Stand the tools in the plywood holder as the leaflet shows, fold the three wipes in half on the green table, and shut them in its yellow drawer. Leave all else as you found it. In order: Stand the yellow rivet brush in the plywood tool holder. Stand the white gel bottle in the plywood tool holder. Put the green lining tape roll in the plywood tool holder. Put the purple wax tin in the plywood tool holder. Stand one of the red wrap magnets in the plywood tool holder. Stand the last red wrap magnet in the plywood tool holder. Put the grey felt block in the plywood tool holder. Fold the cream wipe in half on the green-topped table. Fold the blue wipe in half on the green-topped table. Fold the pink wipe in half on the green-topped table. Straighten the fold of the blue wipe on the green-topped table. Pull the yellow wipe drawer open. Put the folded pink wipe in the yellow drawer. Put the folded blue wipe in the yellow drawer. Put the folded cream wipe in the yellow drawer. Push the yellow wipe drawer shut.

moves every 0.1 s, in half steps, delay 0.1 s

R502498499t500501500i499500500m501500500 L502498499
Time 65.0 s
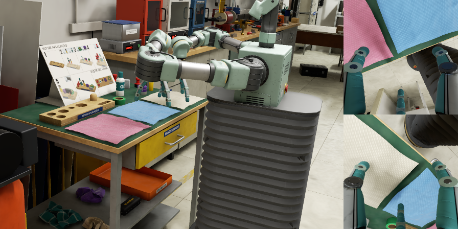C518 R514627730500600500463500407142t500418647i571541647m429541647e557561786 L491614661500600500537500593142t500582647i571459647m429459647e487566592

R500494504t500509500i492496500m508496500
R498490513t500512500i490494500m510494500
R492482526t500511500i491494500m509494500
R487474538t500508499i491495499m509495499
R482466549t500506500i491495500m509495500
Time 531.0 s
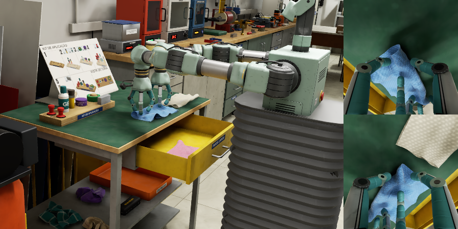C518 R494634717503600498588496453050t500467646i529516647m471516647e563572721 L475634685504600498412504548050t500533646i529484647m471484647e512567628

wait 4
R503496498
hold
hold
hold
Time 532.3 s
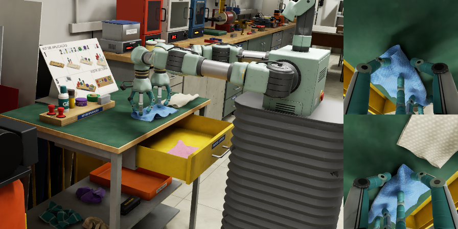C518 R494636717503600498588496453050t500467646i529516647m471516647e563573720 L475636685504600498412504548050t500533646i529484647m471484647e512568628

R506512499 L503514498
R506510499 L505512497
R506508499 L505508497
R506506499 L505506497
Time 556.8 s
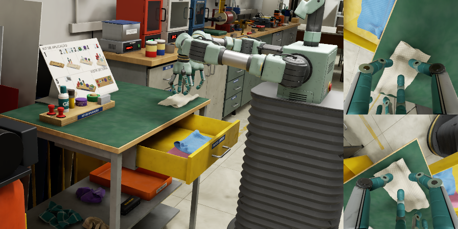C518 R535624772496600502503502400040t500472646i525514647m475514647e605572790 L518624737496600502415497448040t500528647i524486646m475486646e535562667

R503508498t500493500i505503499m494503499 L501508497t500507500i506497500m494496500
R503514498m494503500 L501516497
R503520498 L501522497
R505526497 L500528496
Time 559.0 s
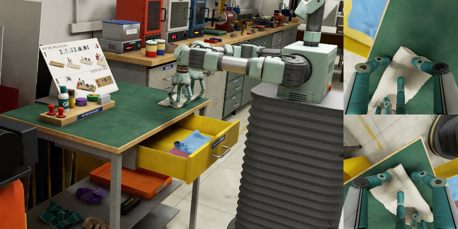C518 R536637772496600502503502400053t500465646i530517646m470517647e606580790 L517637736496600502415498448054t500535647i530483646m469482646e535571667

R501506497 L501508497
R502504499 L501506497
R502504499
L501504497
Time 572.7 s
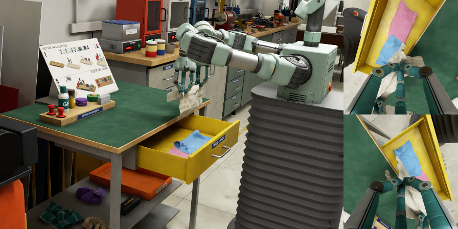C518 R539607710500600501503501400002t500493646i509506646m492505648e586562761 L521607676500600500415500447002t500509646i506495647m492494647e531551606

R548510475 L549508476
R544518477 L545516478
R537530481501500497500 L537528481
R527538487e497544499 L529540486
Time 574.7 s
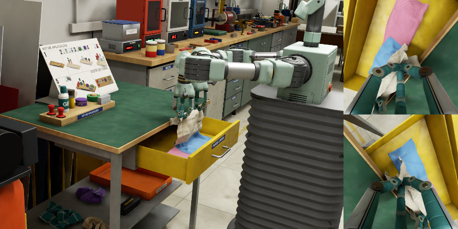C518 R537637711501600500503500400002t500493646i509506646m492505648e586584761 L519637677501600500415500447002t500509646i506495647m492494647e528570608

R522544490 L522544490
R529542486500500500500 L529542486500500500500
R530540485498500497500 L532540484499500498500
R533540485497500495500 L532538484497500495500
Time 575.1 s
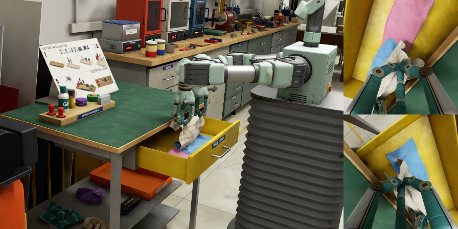C518 R540644710500600500503500400002t500493646i509506646m493505648e587589761 L521644676500600500415500448002t500509646i506495647m492494647e529573607

R533538485496500493500 L532540484496500493500
R533538485496500493500 L533538485496500493500
R534538483495500491500 L533540485496500493500
R534540483495500491500 L532538484496500493500
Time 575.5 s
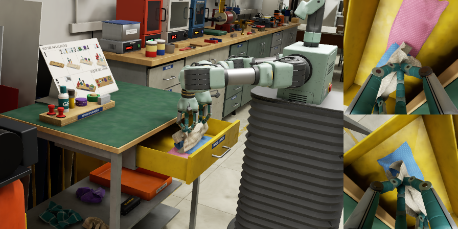C518 R545651707504600499503499400002t500493646i509506646m492505648e589594761 L526651673503600499415502448002t500509646i506495647m492494647e529578606

R534540483495500491500 L534538483495500491500
R534538483496500493500 L534538483495500491500
R535538484496500493500 L534538483495500491500
R535536484496500493500 L534536483496500493500
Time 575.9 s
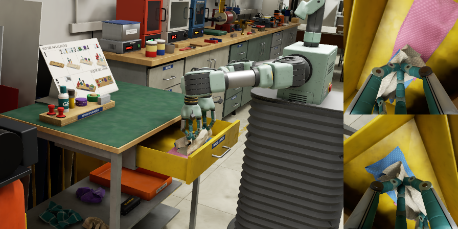C518 R550658704509600496503496400002t500493646i509506646m493505648e590600760 L532658670508600496415505448002t500509646i506495647m492494647e530582605

R535534484496500493500e514538492 L534534483496500493500
R532530484496500493500 L534530483497500495500
R530524485496500493500 L530524485497500495500
R525520488497500495500 L527520487497500495500
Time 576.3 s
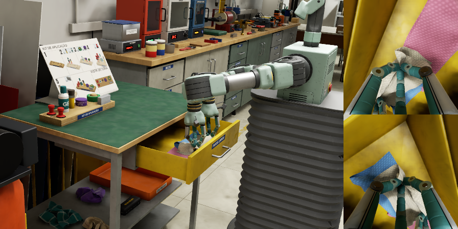C518 R556664701513599494502493400002t500493646i509506646m492505648e592606759 L537664667512599494415507447002t500509646i506495647m492494647e531586604

R522516490 L520514491
R517510493499500498500 L517510493498500497500
R511506496499500498500
L506500499
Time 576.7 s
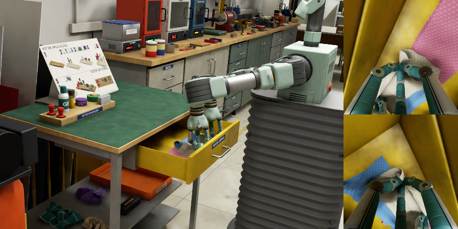C518 R559668699515599493502492400002t500493646i509506646m492505648e594609759 L541668665515599492415509447002t500509646i506495647m492494647e531588603

hold
L503498501
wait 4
R500496500
hold
hold
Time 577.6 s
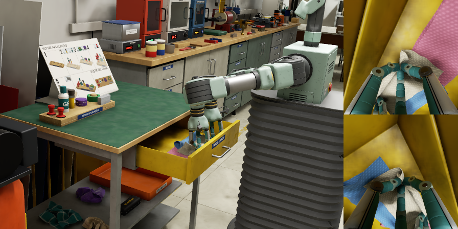C518 R560668699516598492502492400002t500493646i509506646m492505648e594610759 L541668665515599492415509447002t500509646i506495647m492494647e531588603

hold
Rt500517489i478486483m525484480 Li477515482m525515481
Rt500509493i486490489m517489487 Lt500489493i485510488m517510488
Rt500494498i501499497m500499495 Lt500504498i502501496m500501496
Rt500484501i512506501m487506499 Lt500515500i514494499m488494499
Rt500483502i514508502m485509500 Lt500517501i516492501m486492500
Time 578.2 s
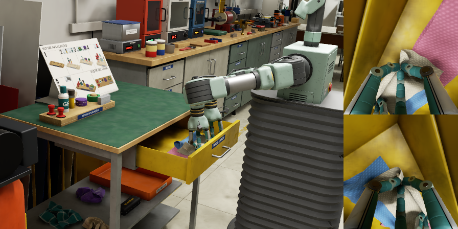C518 R559668699516598492502492400004t500490644i509506644m492504646e594610759 L541668665515599492415509447004t500511645i507495645m491495645e531588603

Rt500486502i514508502m486509502 Lm486492502
Rt500495501i506503501m493504501 Lt500505501i507496501m494496501
Rm498501500 Li502499500
Rt500501500i499499500
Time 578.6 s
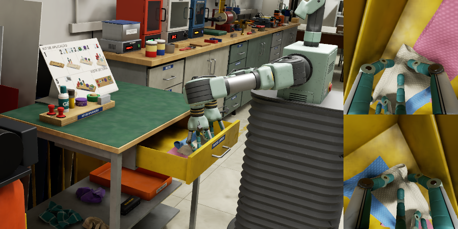C518 R559668699516598492502492400036t500474647i523513647m478513647e594610759 L541668665515599492415509447035t500526647i522487646m478487646e531588603

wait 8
R501494502 L501494502
R501492502 L501492502
R499486503499500503500 L499486503501500502500
R499482503 L498482501
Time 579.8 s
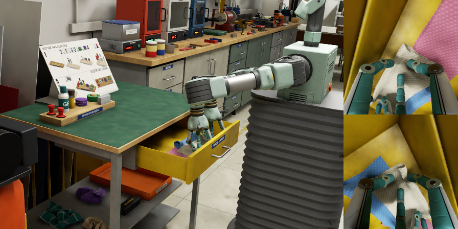C518 R559667699516598492502492400034t500475647i522512647m478513646e594609759 L541667665515599492415509447035t500526647i522487646m478487646e531588603

R498478504 L497476502500500504500
R496474505502500503500 L495474503
R494470506 L494470506500500504500
R492468507502500503500 L494468506
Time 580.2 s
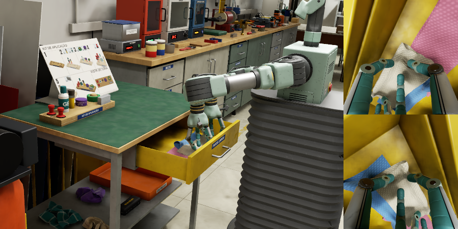C518 R558664699514599492502492400034t500475647i522512647m478513646e593608759 L540664666513599492415507447035t500526647i522487646m478487646e531586603

R494468506502500503500 L492466507502500503500
R494468506502500503500 L491466505
R492466507502500503500 L493466504502500503500
R492466507500500504500 L491466505
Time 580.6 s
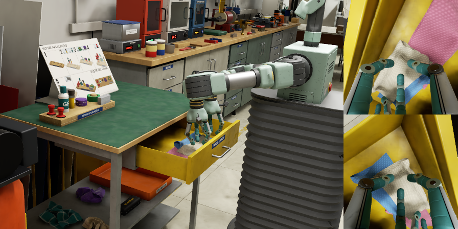C518 R556659701512599494502493400034t500475647i522512647m478513646e592603760 L538659667512599494415506447035t500526647i522487646m478487646e531582603

R492468507500500504500 L492468507502500503500
R494470506 L492470507
R494474506502500503500 L494474506502500503500
R496478505 L495478503
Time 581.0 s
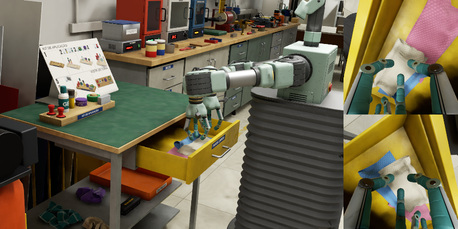C518 R555654701510599494502494400034t500475647i522512647m478513646e591601761 L537654668510599494415506447035t500526647i522487646m478487646e530580602

R498482504 L497482502
R499486503 L499486503499500503500
R501490502 L501490502
hold
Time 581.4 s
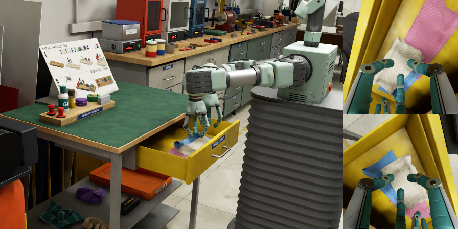C518 R554652702509599495503494400034t500475647i522512647m478513646e590598762 L536652668509599495415505447035t500526647i522487646m478487646e530579602

L503496501500500500500
hold
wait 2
R503490501e501498497 L503490501e498488504
R503478501e501484497 L503478501e498476504
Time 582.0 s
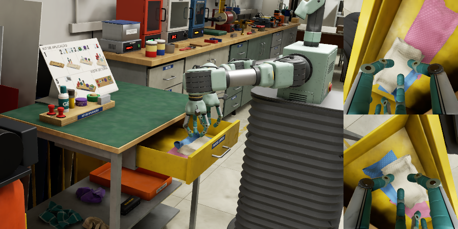C518 R554652702509599495503495400034t500475647i522512647m478513646e590598762 L536652668509599495415505447035t500526647i522487646m478487646e530579602

R502462499e501468497 L503462501e498460504
R502448499e499452498 L503446501e499450503
R503434501e497442499 L503434501e499442503
R503436501e498440501 L503434501e499444503
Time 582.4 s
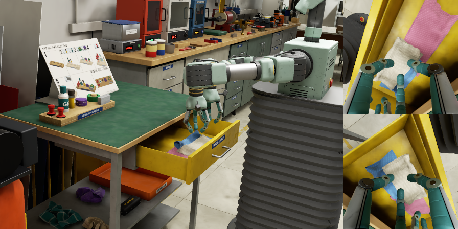C518 R554645702509599495503494400034t500475647i522512647m478513646e590594761 L536645668509599495415505448035t500526647i522487646m478487646e530573603

R503440501e500444500 L503440501e499446503
R503442501e500444500 L503442501e499446503
R503442501e500446500 L503444501e499448503
R503444501e499448498 L503444501e499448503
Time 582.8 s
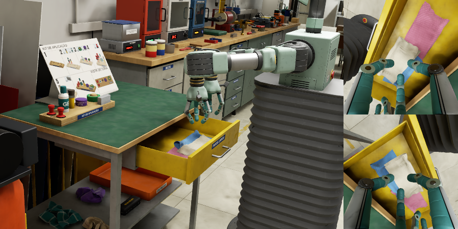C518 R554635702509599495503494400034t500475647i522512647m478513646e590584762 L536635668509599495415505448035t500526647i522487646m478487646e530563602

R503446501e499450498 L503446501e499450503
R503448501e499450498 L502446499e499452503
R503450501e499452498 L502450499e499454503
R503452501e499454498 L503450501e499454503
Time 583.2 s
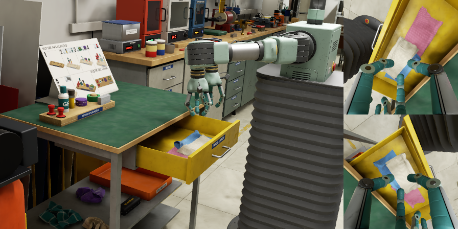C518 R554627702509599495502494400034t500475647i522512647m478513646e590575762 L536626668509599495415505447035t500526647i522487646m478487646e530554602

R503454501e502456499 L503454501e499456503
R503454501e502454499 L503454501e500454504
R503460501e503458498 L503460501e500458504
R503472501 L503472501
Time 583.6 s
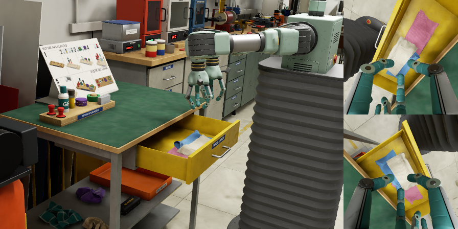C518 R554618702509599495503494400034t500475647i522512647m478513646e590565762 L536618668509599495415505447035t500526647i522487646m478487646e530545602

hold
hold
hold
hold
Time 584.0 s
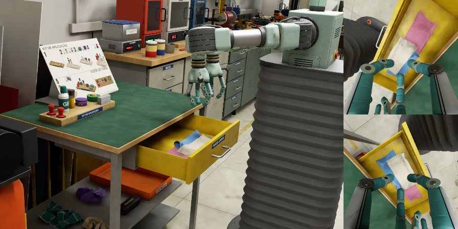C518 R554617702510599495502495400034t500475647i522512647m478513646e590564761 L536617668509599495415505447035t500526647i522487646m478487646e530543602

hold
hold
Le501512502
Le504534500
Le508552498
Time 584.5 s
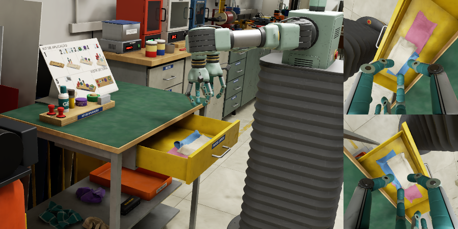C518 R554617702509599495503494400034t500475647i522512647m478513646e590564761 L536617668509599495415505448035t500526647i522487646m478487646e530543602

Le510560494
Le512564497
Le513564499
Le514562504
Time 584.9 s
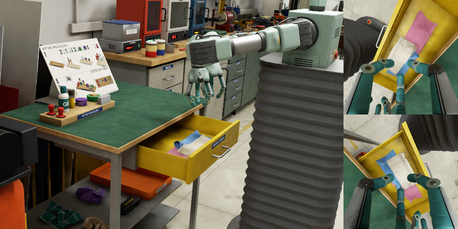C518 R554617702509599495503494400034t500475647i522512647m478513646e590564761 L536617668509599495415505447035t500526647i522487646m478487646e532552601

Le515562505
Le516560507
Le518560511
Le517556513
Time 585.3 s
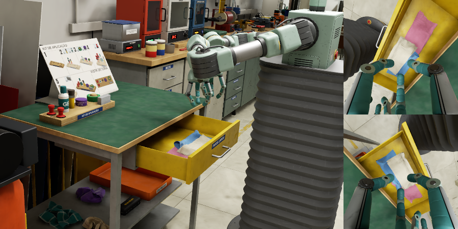C518 R554617702509599495503494400034t500475647i522512647m478513646e590564761 L536617668509599495415505448035t500526647i522487646m478487646e535565601

Le517554513
R504498502t500496500i504502500m497502500 Lt500495500i497502500m503502500e517550513
R508494507501496502500t500487500i511506500m489506500 L504500495504500502500i496502500m504503500
R512492514499492503500t500480500i518510500m482510500 L508502486507498505500t500495500
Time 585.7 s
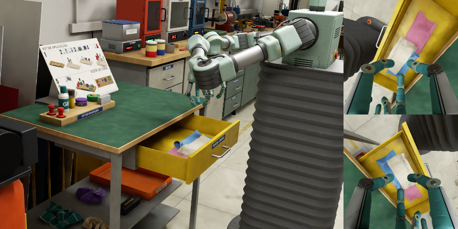C518 R554617702509599495503495400042t500470647i525514647m475514646e590563762 L536617668509599495415505447029t500522647i520489646m480488646e538573603

R519488521499486503500t500481500i517510500m483510500 L511508475511496507500t500495500i496502500m504502500e521510453
R527484531499480503500i511507500 L516514463517494509500t500495500i496502500m504502500e530506432
R534480538499474503500t500495500 L519518452523494512500t500495500m504502500e545504410
R541476548499470503500 L523522443527492515500t500495500i496502500m504502500e563510390
